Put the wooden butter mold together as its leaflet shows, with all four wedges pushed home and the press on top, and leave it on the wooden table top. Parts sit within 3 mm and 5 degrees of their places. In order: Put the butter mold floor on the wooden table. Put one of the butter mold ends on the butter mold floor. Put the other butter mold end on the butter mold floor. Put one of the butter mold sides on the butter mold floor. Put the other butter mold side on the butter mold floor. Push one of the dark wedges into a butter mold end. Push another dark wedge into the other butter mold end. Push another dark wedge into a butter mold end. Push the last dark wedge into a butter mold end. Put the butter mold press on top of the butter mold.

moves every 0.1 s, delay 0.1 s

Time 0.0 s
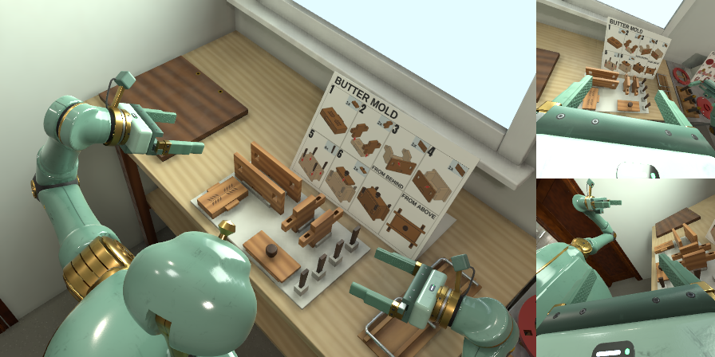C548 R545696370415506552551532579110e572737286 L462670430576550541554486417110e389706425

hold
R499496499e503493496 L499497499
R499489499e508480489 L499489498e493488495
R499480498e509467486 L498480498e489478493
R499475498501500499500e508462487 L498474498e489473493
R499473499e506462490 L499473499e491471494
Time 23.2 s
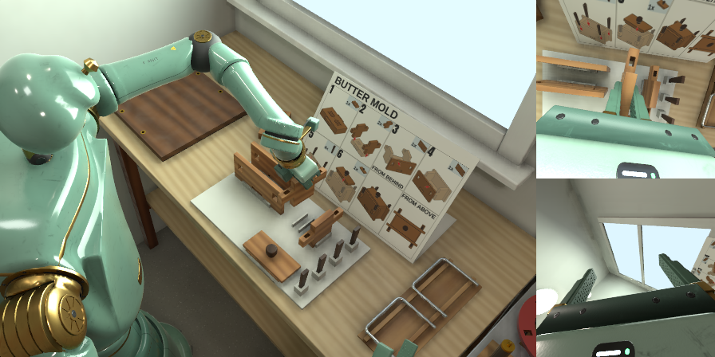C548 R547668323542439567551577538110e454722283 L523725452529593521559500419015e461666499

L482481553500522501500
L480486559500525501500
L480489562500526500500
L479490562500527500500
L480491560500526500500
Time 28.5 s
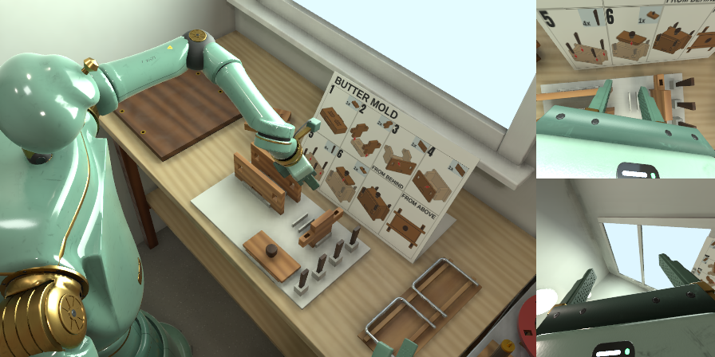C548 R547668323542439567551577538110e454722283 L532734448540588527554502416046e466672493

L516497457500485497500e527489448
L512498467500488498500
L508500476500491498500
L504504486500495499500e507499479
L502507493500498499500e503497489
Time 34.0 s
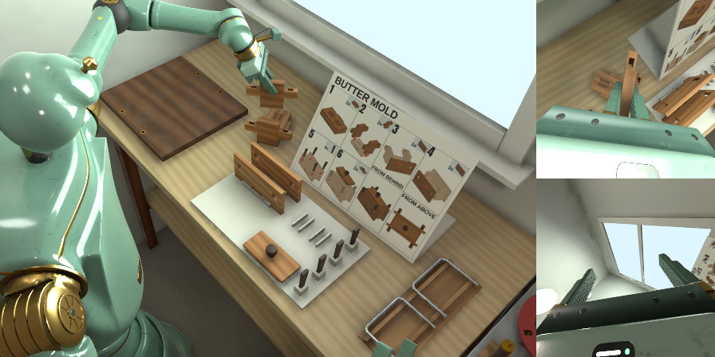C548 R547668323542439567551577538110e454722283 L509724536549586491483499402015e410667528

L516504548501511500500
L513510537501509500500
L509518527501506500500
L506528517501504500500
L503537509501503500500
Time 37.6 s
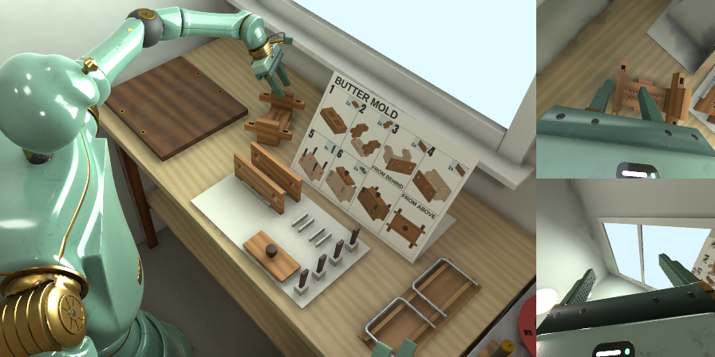C548 R547668323542439567551577538110e454722283 L514739545547587483467500406046e424672525

L495493452501508502500e489490504
L495495443501510502500e491489502
L494495438500511503500
L494495435501511503500
L494496435501511503500
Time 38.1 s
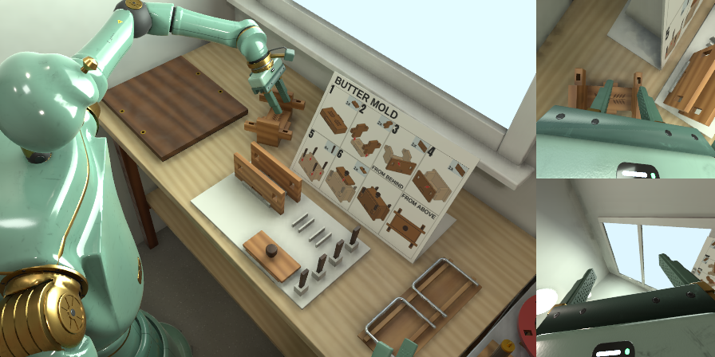C548 R547667323542439567551577538110e454722283 L512736517540589478452500412043e420668526

L494496435501511503500
L494495436501511503500
L494495437501511503500e520490493
L494495442501510503500e523490491
L495496449501509502500e521493491
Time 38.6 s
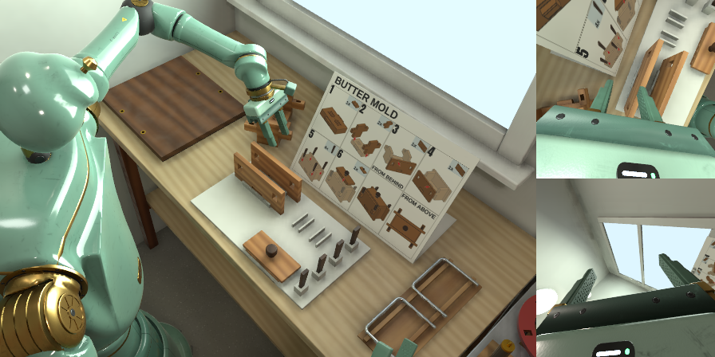C548 R547668323542439567551577538110e454722283 L509733481530592474435500424043e429664523

L495497457500508502500e519493491
L496498468500506501500
L497500476500504501500
L499504485
L499506493500501501500
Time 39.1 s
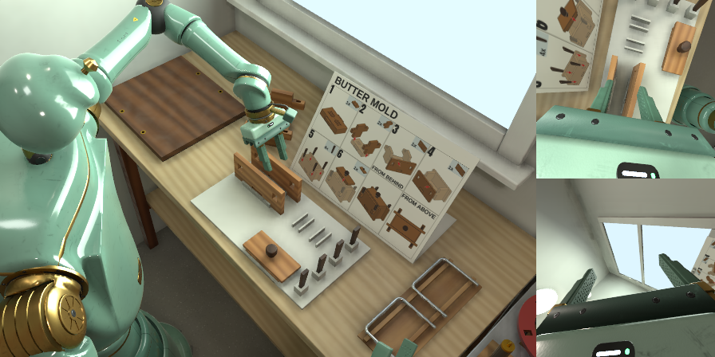C548 R547668323542439567551577538110e454722283 L508733465526593472428500431043e437662519

L499505498500501500500
hold
hold
hold
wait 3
L496505497
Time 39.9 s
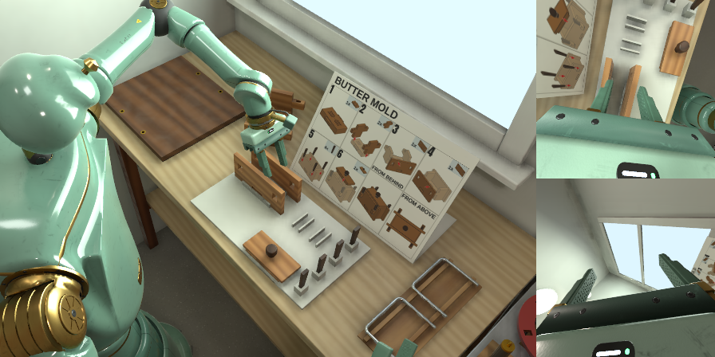C548 R547668323542439567551577538110e454722283 L508735464526593472427500432043e437662519

L492511494
L490519492
L491524493
L494524496
L497521499501500500483
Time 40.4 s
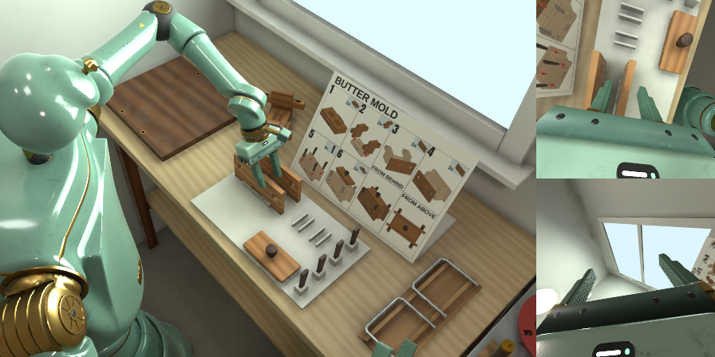C548 R547668323542439567551577538110e454722283 L504746461525593473427500432043e438667519

L499516500
L500511500
hold
L499501500
hold
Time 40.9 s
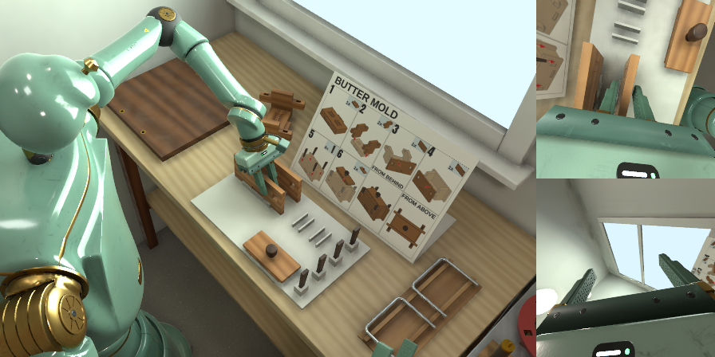C548 R547668323542439567551577538110e454722283 L504750461525593473427500432026e440669518

hold
L500500500
hold
hold
hold
L500499500500500500474
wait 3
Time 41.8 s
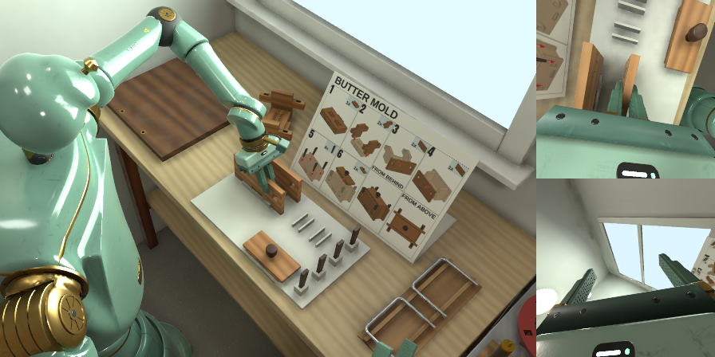C548 R547668323542439567551577538110e454722283 L504750461525593473427500432012e440669518

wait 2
L499490500
L499479500
L499465500
L499456501e491479503
L499454506500496500500e489478503
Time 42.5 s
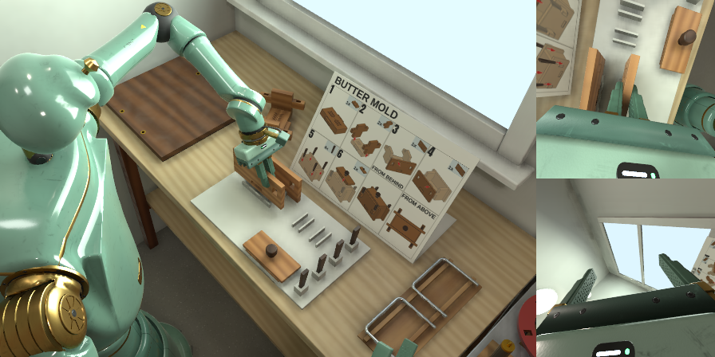C548 R547668323542439567551577538110e454722283 L504739461526593473427500431012e436663519

L499459513500492500500
L498470521500486501500
L497480529500481500500
L496489539500475500500
L495495546500470500500
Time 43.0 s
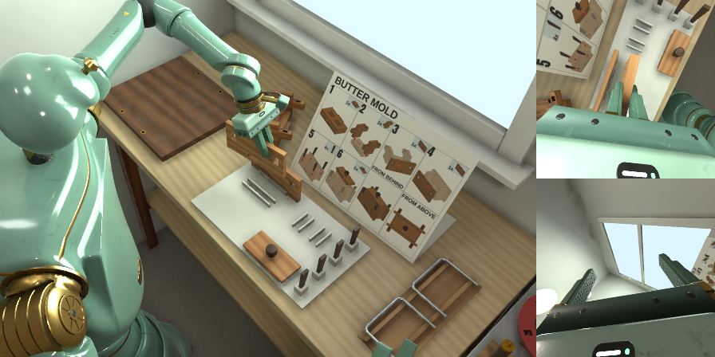C548 R547668323542439567551577538110e454722283 L503723471532593480446500416012e425659524

L494498551500466500500
L494499554501465500500
L493500555501465501500
L492500554501465501500e482503503
L492499554501464500500
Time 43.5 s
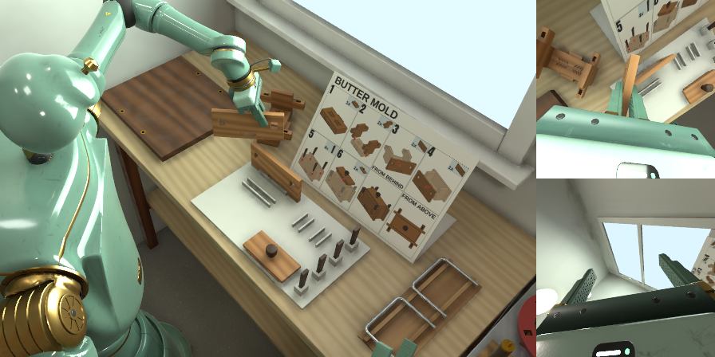C548 R547668323542439567551577538110e454722283 L499722502537593504511500401012e412663528

L492498555501464500500
L492499555501464500500
L491499555500464500500
L490499554500465501500
L490499551501466501500
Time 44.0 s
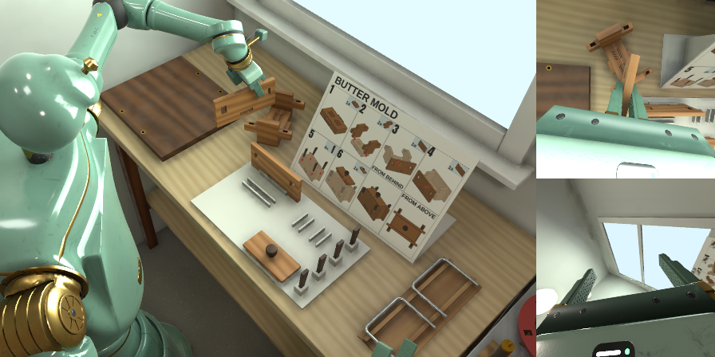C548 R547668323542439567551577538110e454722283 L495722528529593523565499424012e408665528

L492502545501470500500
L493506538501475500500e508497498
L494514531501480500500e509498499
L495524523501484500500e510502500
L496538515500490500500e511507499
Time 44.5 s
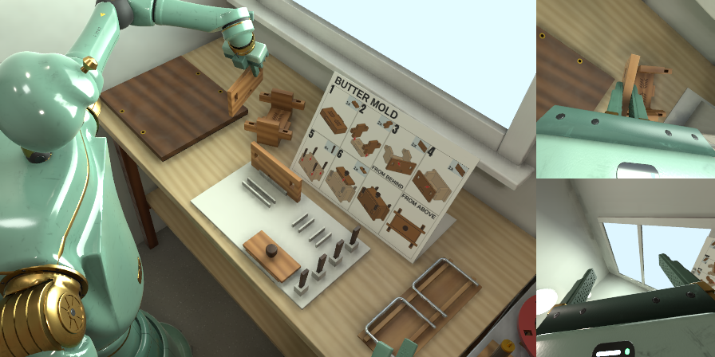C548 R547668323542439567551577538110e454722283 L490726549514593535592500462012e411665528

L499545508500495500500
L499543502500498500500
L499536500
L499526499
L499516499
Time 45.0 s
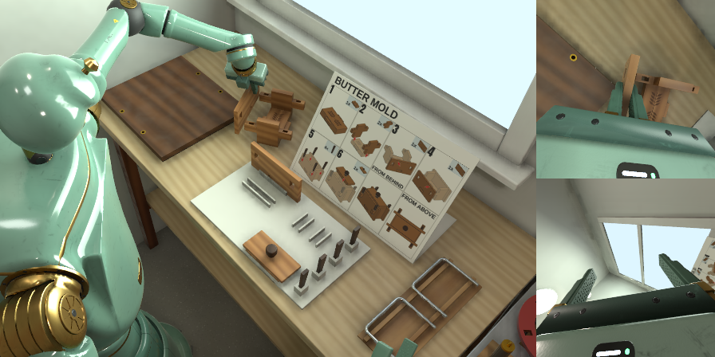C548 R547667323542439567551577538110e454722283 L490747552511593536595500469012e417670527

L499507499
L500501499
hold
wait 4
L502501499499499500500
L504503498
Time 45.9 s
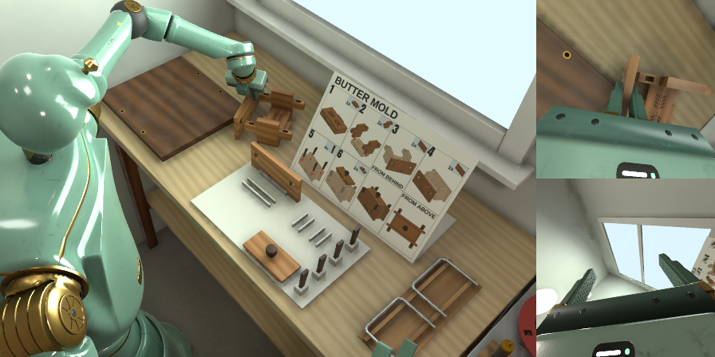C548 R547668323542439567551577538110e454722283 L490750552512593536595500469012e418670527

L503504498
L501504499
hold
L500502500
hold
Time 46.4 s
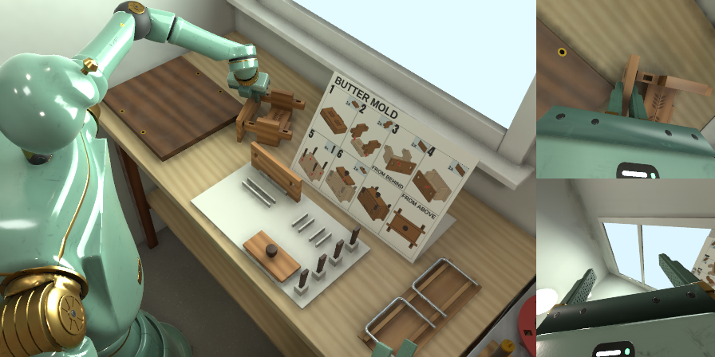C548 R547668323542439567551577538110e454722283 L491752551511593536595500470012e419671526

hold
L502501499
L503500499
L504500499
L503500499
L503500498
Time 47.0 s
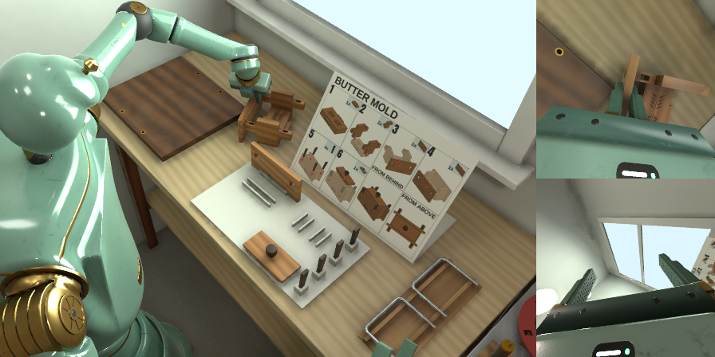C548 R547668323542439567551577538110e454722283 L493752551511593536595500470012e421671526

L504500498
L506500498
L507500497
L508500497
L508500497
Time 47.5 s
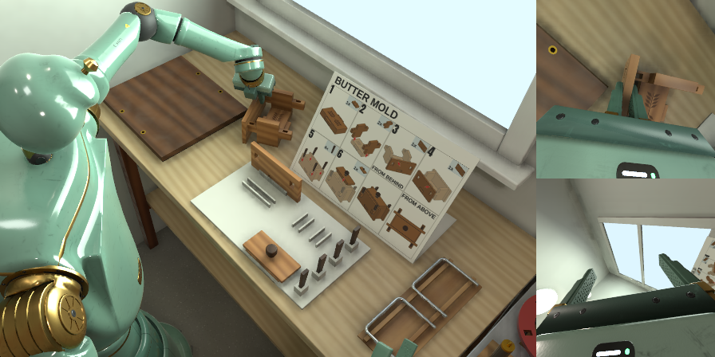C548 R547668323542439567551577538110e454722283 L496752549511593536595500470012e424671525

L508500497
L508500497
L507500498
L506501498
L505501498
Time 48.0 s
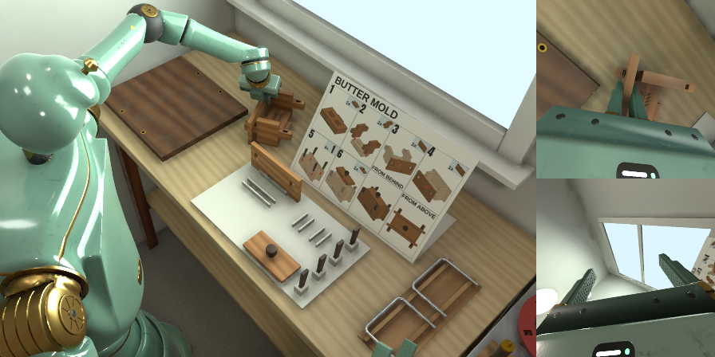C548 R547668323542439567551577538110e454722283 L500752548511593536595500470012e428671524

L505500498
L505501499
L504500499
L503500499
L502500500500500500524
